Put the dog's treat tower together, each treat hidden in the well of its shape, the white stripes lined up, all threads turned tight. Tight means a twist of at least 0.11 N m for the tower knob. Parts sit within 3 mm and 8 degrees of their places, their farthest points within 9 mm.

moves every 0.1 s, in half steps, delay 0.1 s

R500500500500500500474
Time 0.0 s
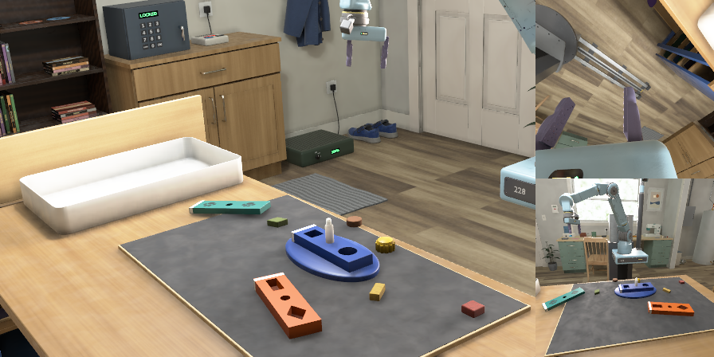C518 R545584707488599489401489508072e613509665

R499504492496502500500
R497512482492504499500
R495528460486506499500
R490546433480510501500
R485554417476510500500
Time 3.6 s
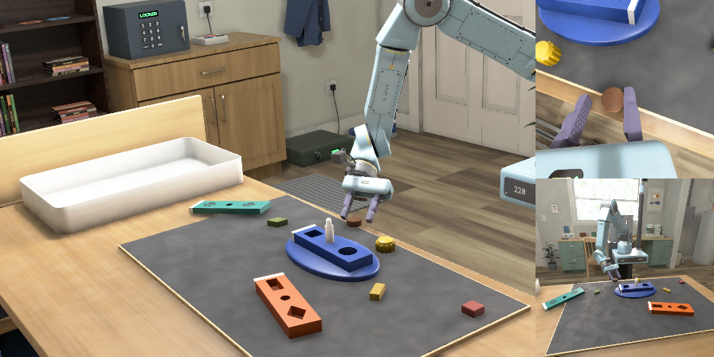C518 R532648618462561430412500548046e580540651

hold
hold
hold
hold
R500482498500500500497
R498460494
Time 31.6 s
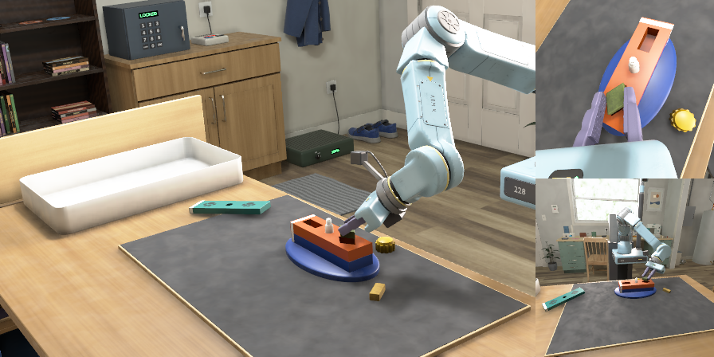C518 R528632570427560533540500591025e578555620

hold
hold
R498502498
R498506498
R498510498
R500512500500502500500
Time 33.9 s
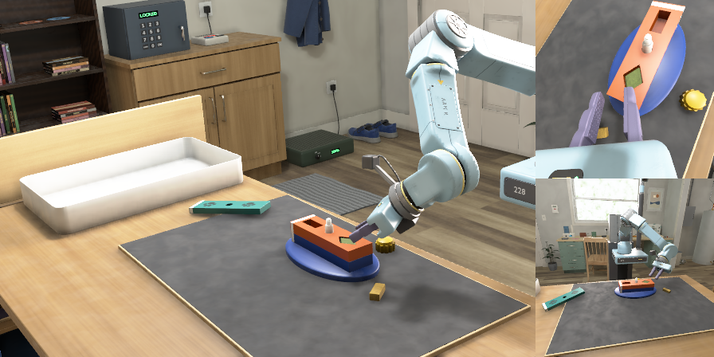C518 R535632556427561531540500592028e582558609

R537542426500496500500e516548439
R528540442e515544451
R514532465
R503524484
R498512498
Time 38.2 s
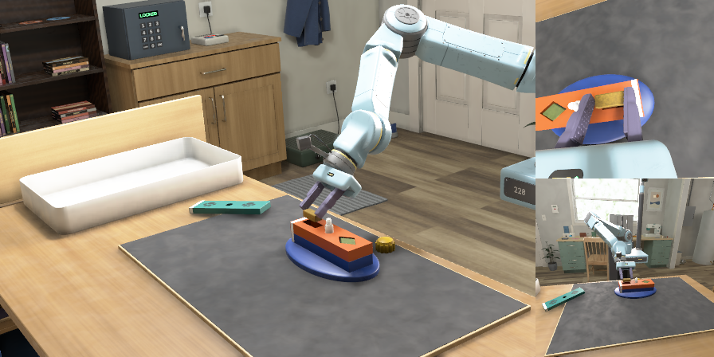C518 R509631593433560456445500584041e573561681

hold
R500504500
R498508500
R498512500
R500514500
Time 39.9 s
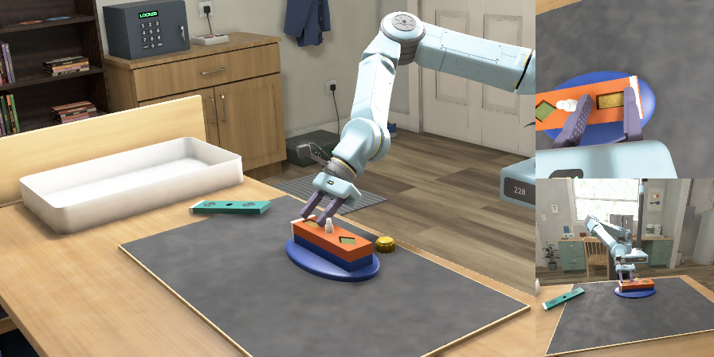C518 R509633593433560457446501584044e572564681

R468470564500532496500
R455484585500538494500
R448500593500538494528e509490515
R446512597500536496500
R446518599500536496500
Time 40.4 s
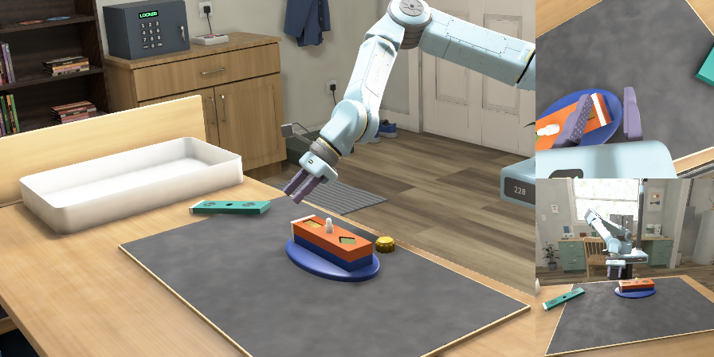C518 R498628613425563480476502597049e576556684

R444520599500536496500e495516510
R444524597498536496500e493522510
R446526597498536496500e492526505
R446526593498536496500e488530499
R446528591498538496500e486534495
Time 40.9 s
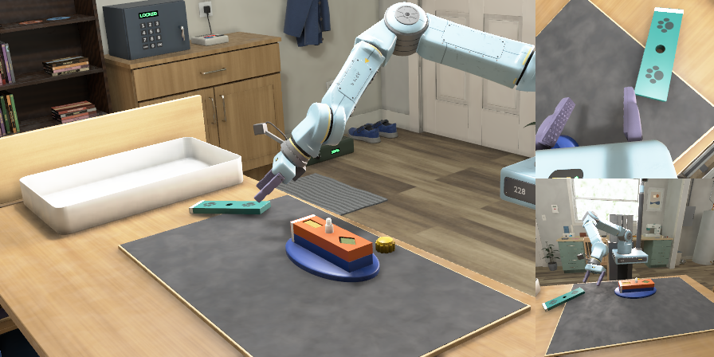C518 R482634640426567505510504599072e574562686

R451528585498536496500e483538491
R460526566498532498500e485538487
R471522548498526498500
R482518527500518498500
R491510511500510500500
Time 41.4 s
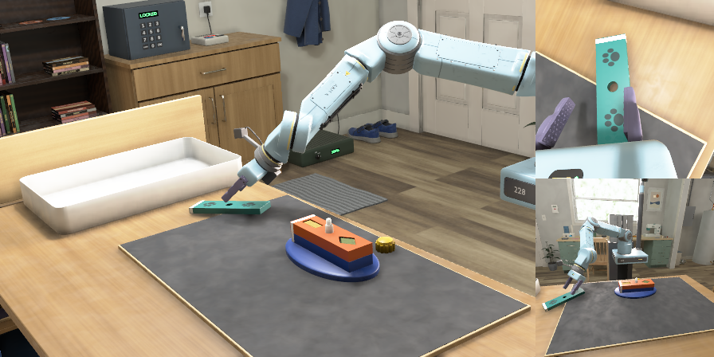C518 R471641658432569524538505592072e570570683

R496506502
R500502500
hold
hold
R492508501
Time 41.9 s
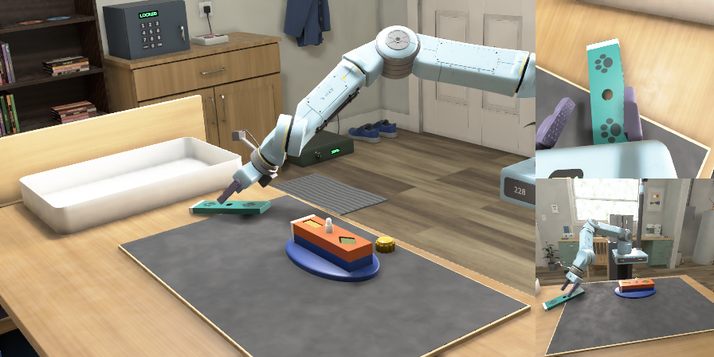C518 R470643660433569527542505591072e569572682

R486518503
R488526501
R494526498
R498522498
R498514500
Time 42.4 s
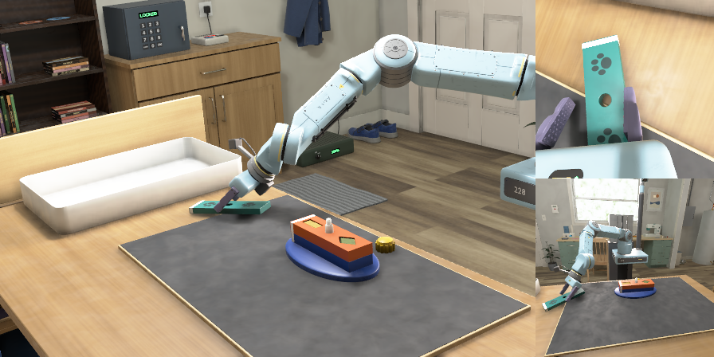C518 R468648660433570527542505591072e568577680

R500504500
hold
hold
R500500500500500500460
R500500500500500500460
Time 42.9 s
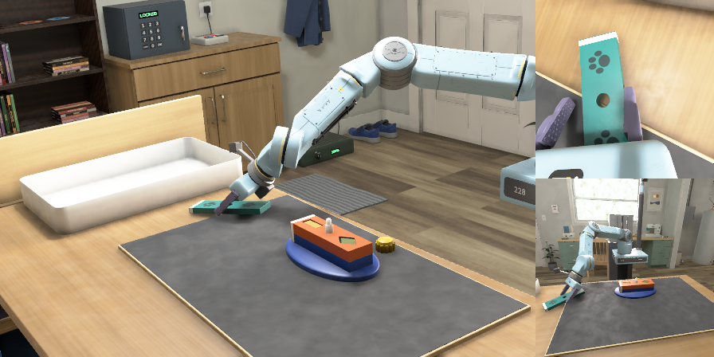C518 R468649660433569527542505591072e568578680

R500500500500500500460
R500500500500500500460
R500500500500500500490
R500500500500500500490
R500500500500500500490
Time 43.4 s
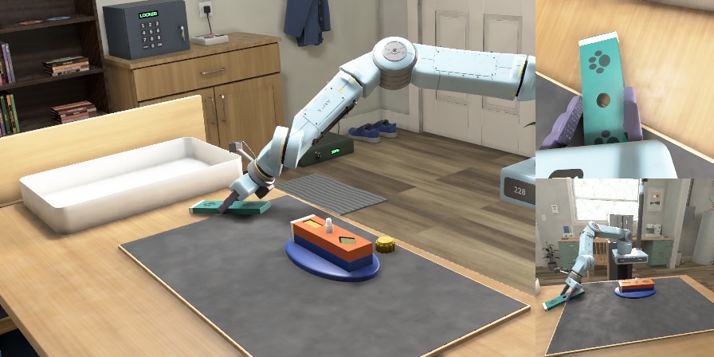C518 R468649660433569527542505591055e568578680

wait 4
R500482500
R504460496500504500500
R517438479502510502500e509454491
R533430458502514502500e507442476
R546436439502518500500e508438460
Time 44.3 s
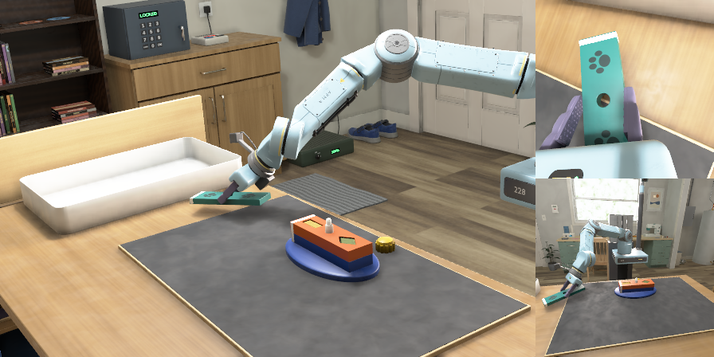C518 R470642658434569529545505589055e569572679

R555450425502518500500e507444448
R559464420504516500500e508450440
R563470416504516500500e508456436
R561476416502516502500e508464434
R561480416502516502500e509470428
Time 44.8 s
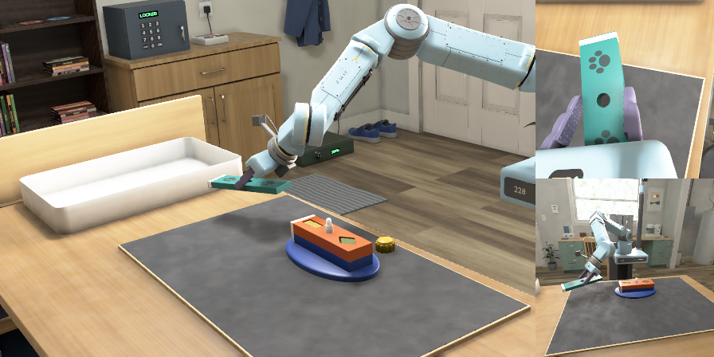C518 R486628636439567542559503581055e572555662

R564482414502516500500e511474425
R564484414502516500500e511478423
R564484414504516500500e513484421
R564488412504516500500e515488417
R564490412502516500500e517492417
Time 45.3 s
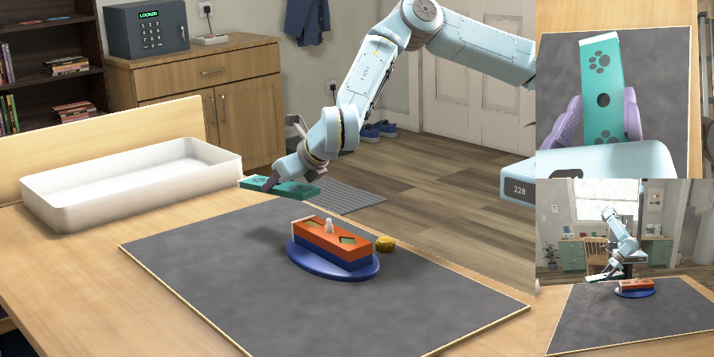C518 R502624615445566551569502572055e574550646

R562490414502516500500e519496417
R564494412502516500500e521504413
R562500414504516500500e523510415
R551510429504514500500
R542518442502514500500
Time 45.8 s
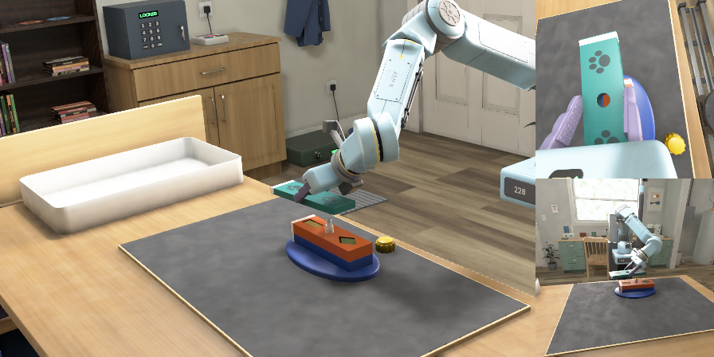C518 R519622592453564561579501561055e580550623

R526520466502510500500e517514449
R511518485500506500500e512510467
R504512494
hold
hold
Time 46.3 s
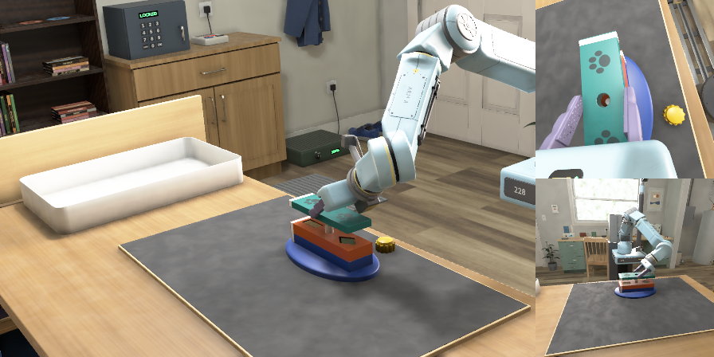C518 R525627583458563565584500554055e583554611

hold
R498504500
R498508500
R498516500
R500520498
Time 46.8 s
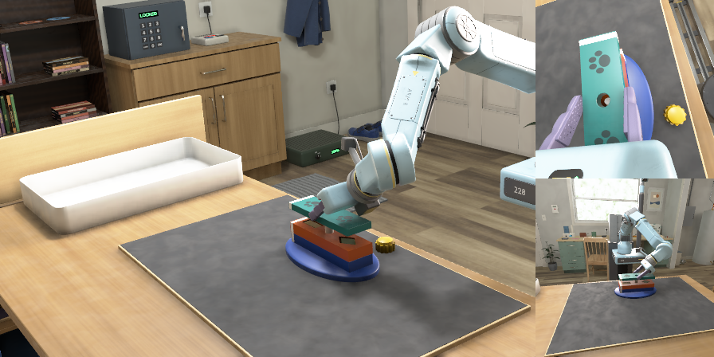C518 R525628583458564565584500554055e583554611

R500526498
R500526500
R500522502
R500514500
R500504500
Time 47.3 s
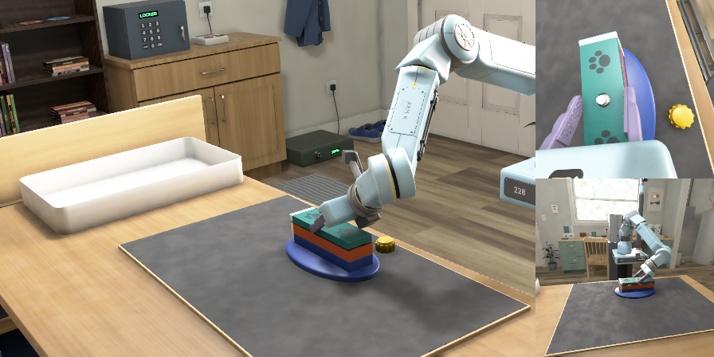C518 R525634583458564565584500554055e582558609

R500500500500500500510
R502500502
R504500504
hold
hold
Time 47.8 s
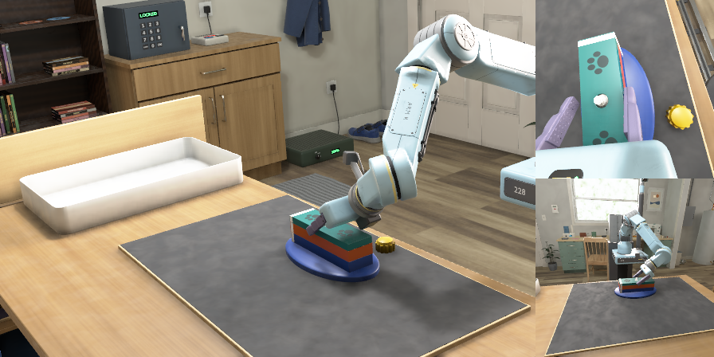C518 R526635583458563565584500554066e582558610

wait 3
R500488500500498500500
R500476500498494498500
R500476502496482496500
R498484504494470496500
R498486504492464494500
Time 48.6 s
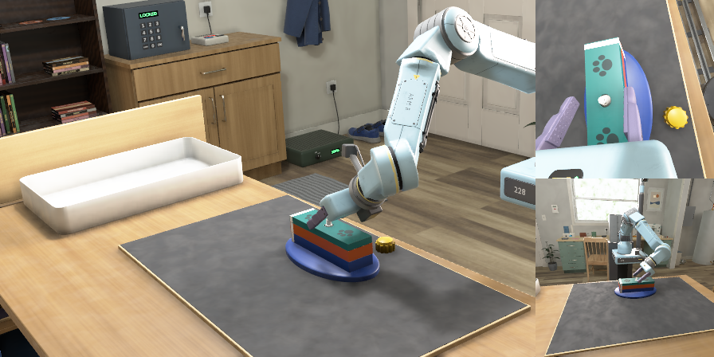C518 R526631583455565561580499560066e583554612

R500486504493462492500
R500490504493464492500
R502490504493464492500
R504492504495464492500e492478560
R506494504495464490500e490484562
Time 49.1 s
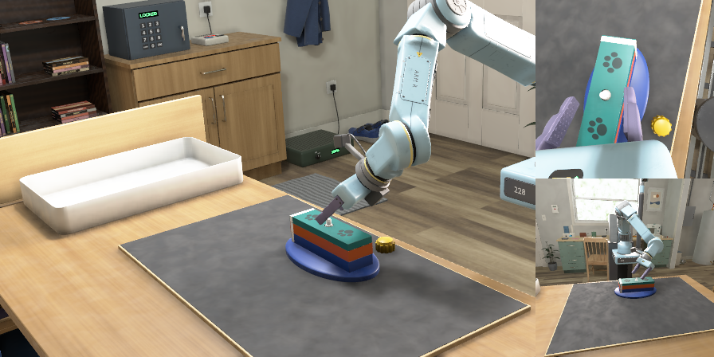C518 R526627584441573536551500586066e582543630

R504498504495464490500
R506498502497464490500
R508498502497464490500
R508500502497464490500e492500558
R508502502497464490500e490506560
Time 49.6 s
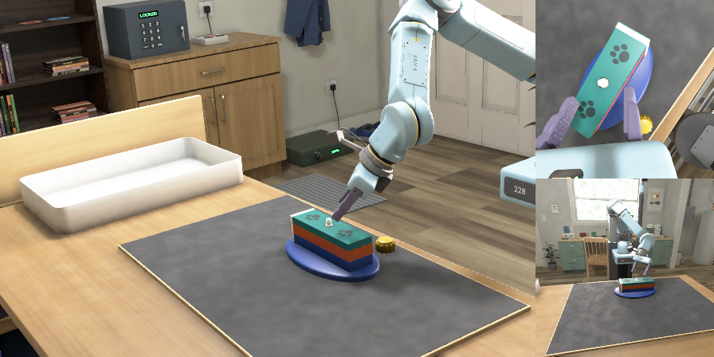C518 R527626585440579514522499598066e580540642

R508504502499464490500e491508554
R510504501501464488500e491510550
R508504501501464488500e491514548
R508504501501464490500e491516546
R508504501501464490500
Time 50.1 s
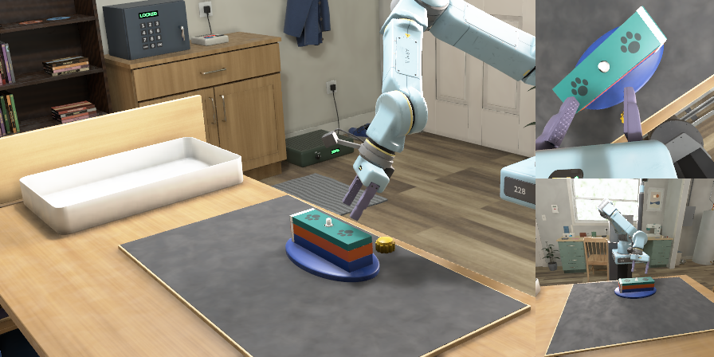C518 R530627585447585494487499599066e578543656

R508504501503464490500
R510506499503462490500
R510506499505462490500e490528535
R508506499505464490500e488532531
R508506499505464490500e488530525
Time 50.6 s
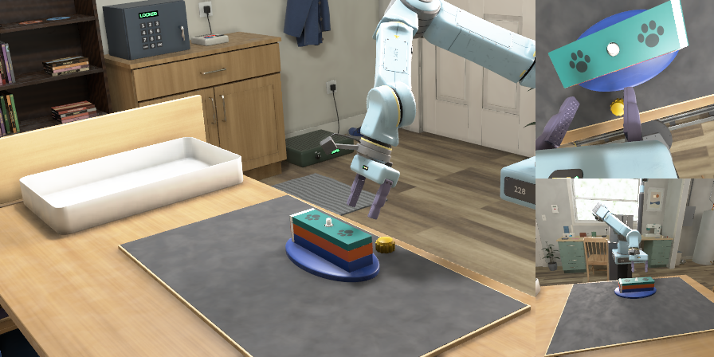C518 R533628585461590478451500587066e575550668

R510506499507464490500e489530521
R510508499507462490500
R510508497506464492500
R510506497508464493500
R510506497508462493486
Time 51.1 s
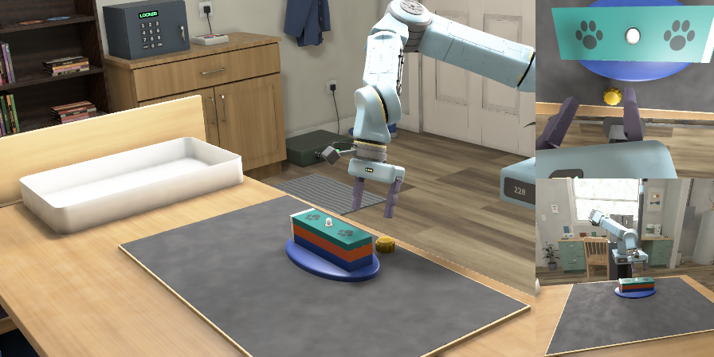C518 R535630585477594473424500565066e572558672

R510508497508462495500e488532503
R510508499508464495500e488530499
R510508497510464495500e489526491
R510510495510464497500
R510510495510464497500
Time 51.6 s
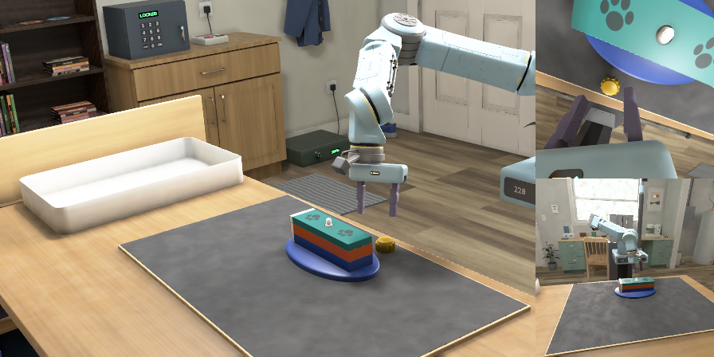C518 R538632584491597476406500534052e569565671

R510510497510464497500
R510510497510464499500
R508510497510464501500
R506512496510464501500e493518484
R508512497510464499500e491522479
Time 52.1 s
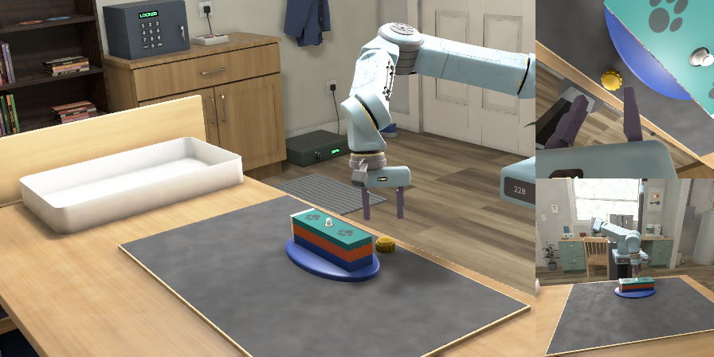C518 R541635583499599484400499499052e567569667

R508512495510464501500e493518480
R506512494510464503500e494514476
R504514496512464503500e495514480
R504514496510466503500
R504512496508470504500
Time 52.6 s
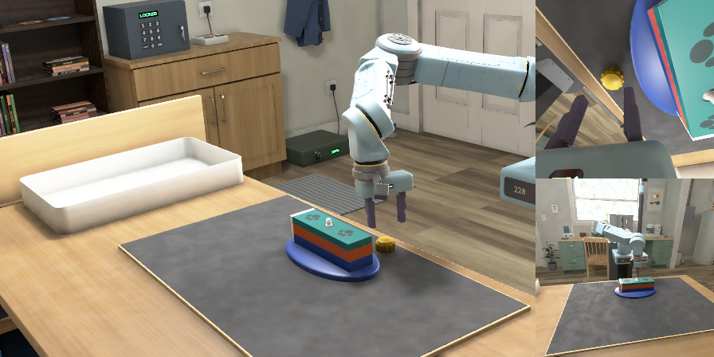C518 R542638582502600494405500468052e566573662

R502510496508474504500
R502508498506482502500
R500506500502490500500
R500502500
hold
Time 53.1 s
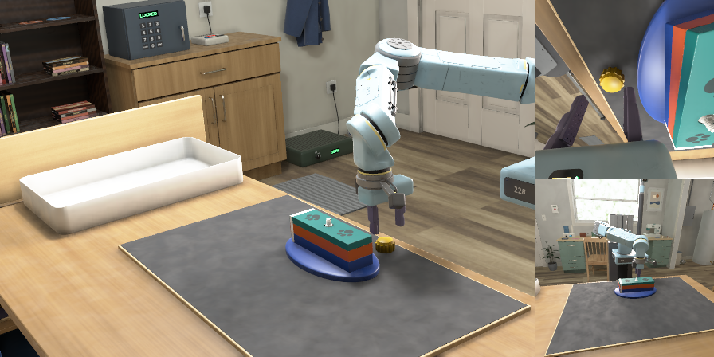C518 R543641582500600499414500449052e565575659

hold
hold
R500510500
R500520500
R500528502
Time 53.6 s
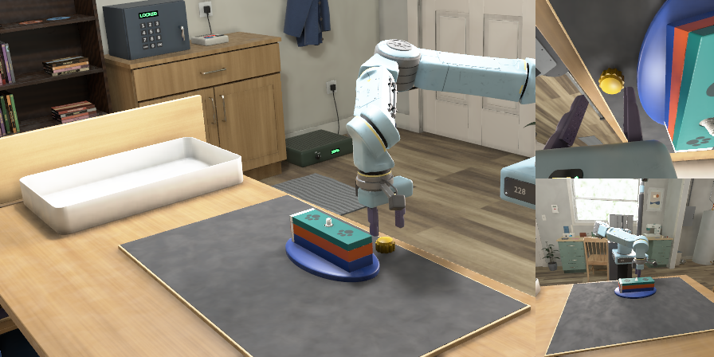C518 R543643581500600499414500449052e565576659

R500530502e496522502
R500528502e496524502
R502524500e496522500
R502516500
R502510500
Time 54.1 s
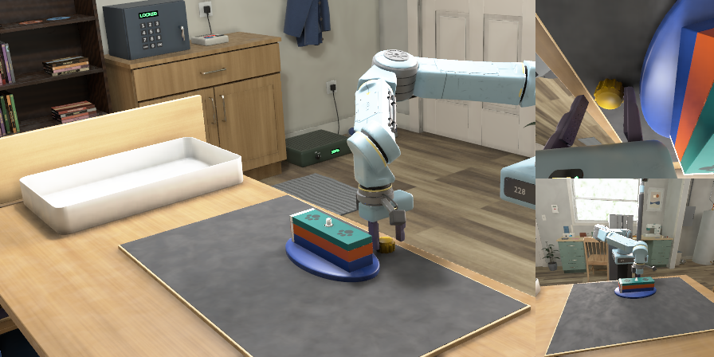C518 R543649582500600499414500449052e564581659

hold
hold
R500500502500500500478
hold
R500500500
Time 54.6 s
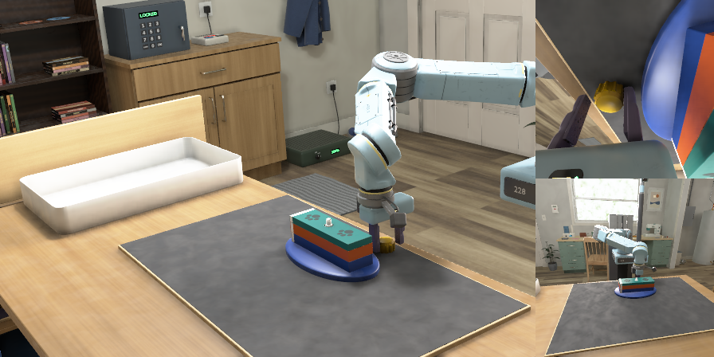C518 R543650582500600499414500449037e564582660

hold
hold
hold
R500500500500500500493
R500500500500500500504
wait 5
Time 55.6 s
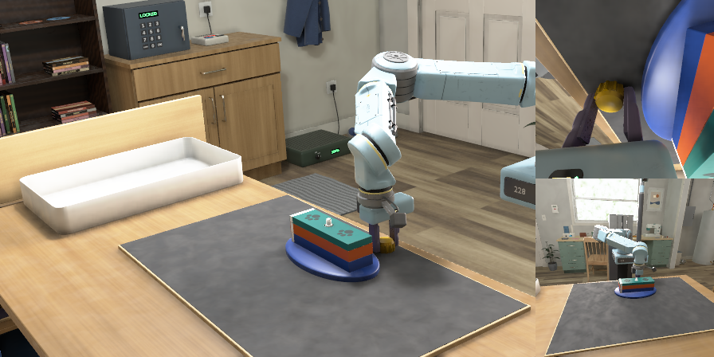C518 R543650582500600499414500449035e564582660

hold
R500482500500504500500
R496460500500510500500
R484434499500520502500
R466416498502530500500e513442487
R448418495500534500500e510454475
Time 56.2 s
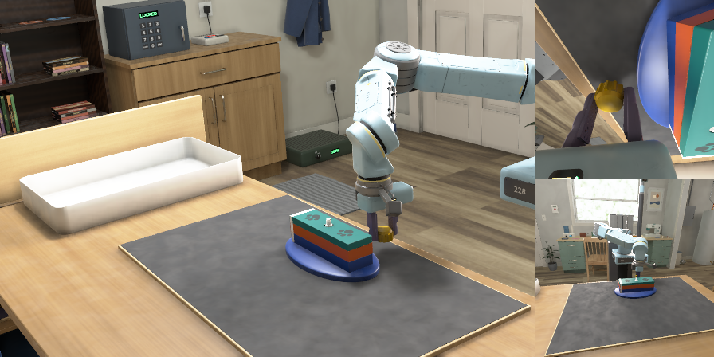C518 R541639582499600500409499459035e566571658

R431432490500536500500e508466460
R419446487500536500500e505484448
R417460485500534502500e504498442
R433486490500530502500e501512452
R452510493500526502500
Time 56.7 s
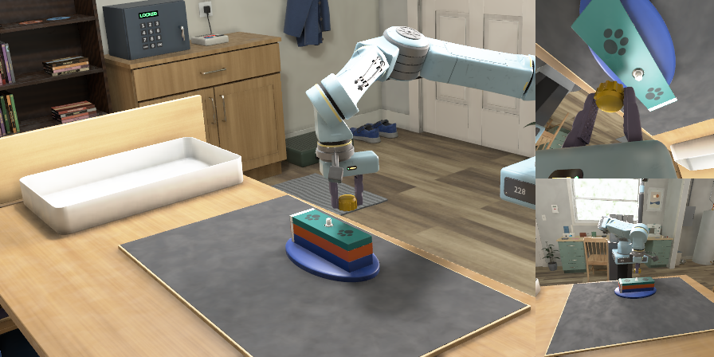C518 R523624579500600500401500489035e567567648

R472522496500518502500
R490522499500510500500
R498512500500504500500
hold
hold
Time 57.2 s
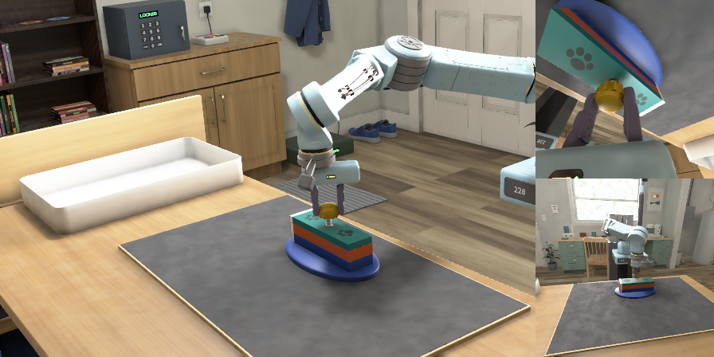C518 R516628578500600500400500504035e567571642

hold
R500506502
R500510502
R498514502
R500516500
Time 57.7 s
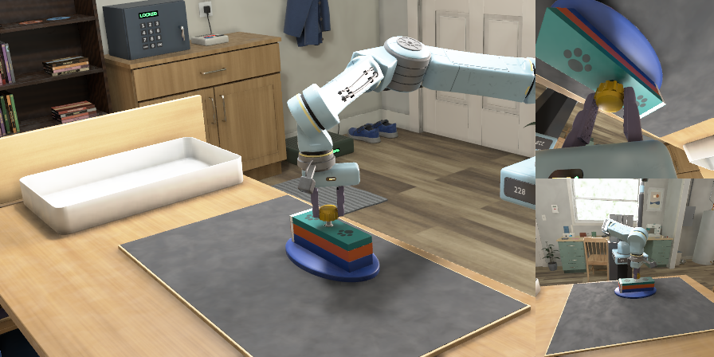C518 R516629578500600500400500503035e567572642

R500512500
R500508500
hold
hold
R500504504500522500500
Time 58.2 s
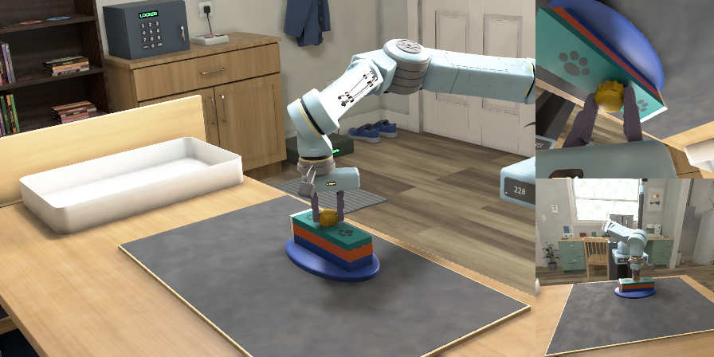C518 R516631578500600500400500503035e566573642

R501502508500548500500
R503502510500574500500
R507502512500590500500e506472506
R509502513500596500500e508470506
R511504511500596500500e510466503
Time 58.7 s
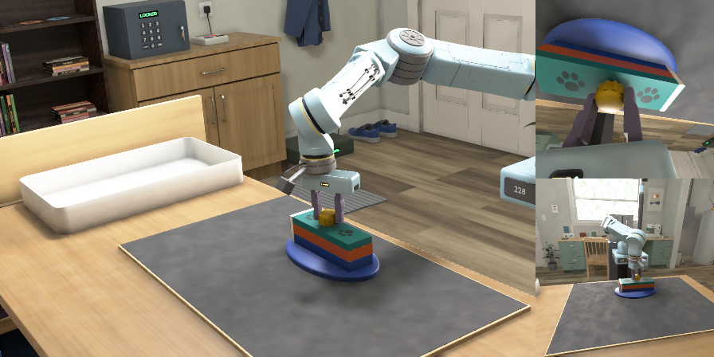C518 R517631581500600500425500567035e568566644

R513504509500598500500e512464499
R514504505500596500500e514464495
R516504503500600500500e517462491
R516504501500596500500e517464487
R514502497500596500500e517468481
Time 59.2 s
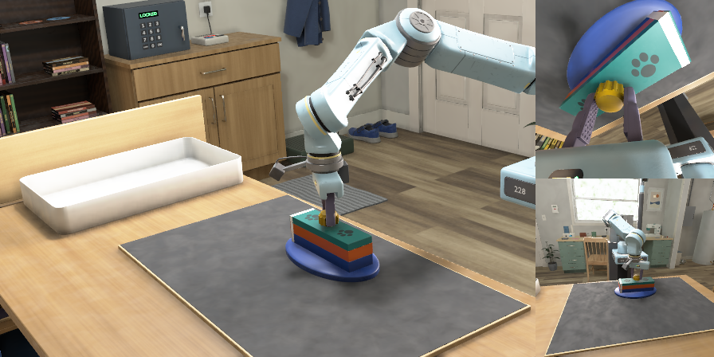C518 R520631582500600500500500600035e571558642

R514502495500598500500
R512502493500596500500
R511502491500596500500
R509502489500596500500
R507502488500590500500
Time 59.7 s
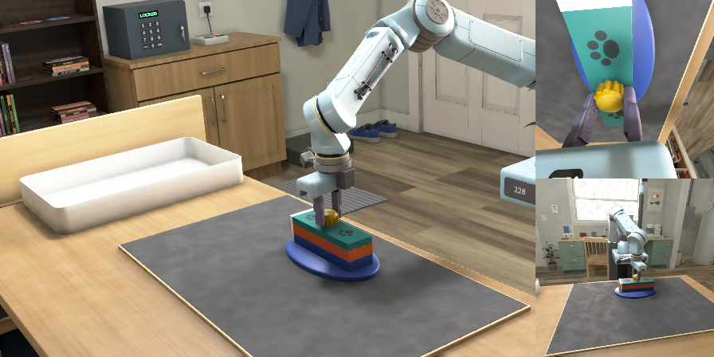C518 R524631580500600500580500559035e576550635

R505502490500574500500
R502502492500556500510
R500502494500532500500
R500502498
hold
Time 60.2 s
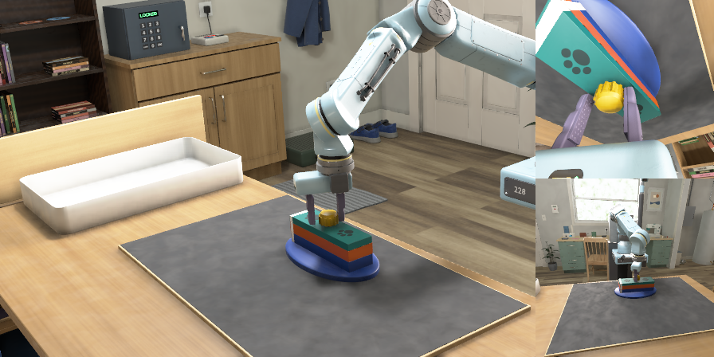C518 R525632578500600500599500511045e577549633

hold
hold
R502500504500476500500e491510521
R503498510500448500500e482518539
R497498516500422500500e481522543
R493498514500406500500e482524537
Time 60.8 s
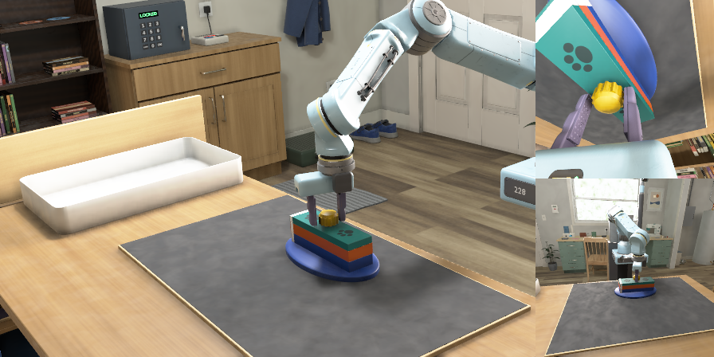C518 R525632579500600500596500530045e575551638

R489502513500398500500e482530533
R485502513500396500500e482536531
R483500509500398500500e482538525
R484500505500396500500e483540519
R482500501500396500500e483542511
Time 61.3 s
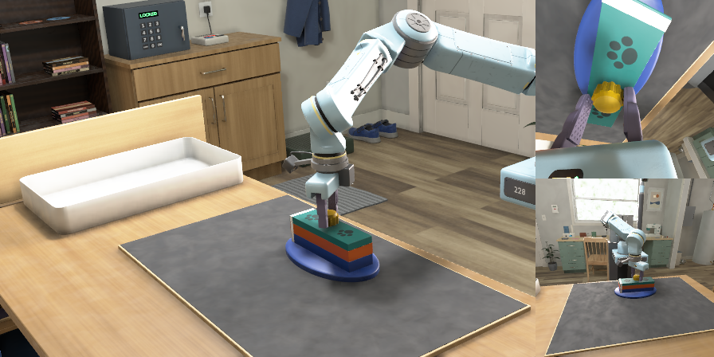C518 R521631583500600500522500598045e569562647

R482500497500396500500e486544505
R484502495500398500500e488542501
R484502493500396500500e488542493
R485500489500398500500e491540489
R489500485502398500500e493540486
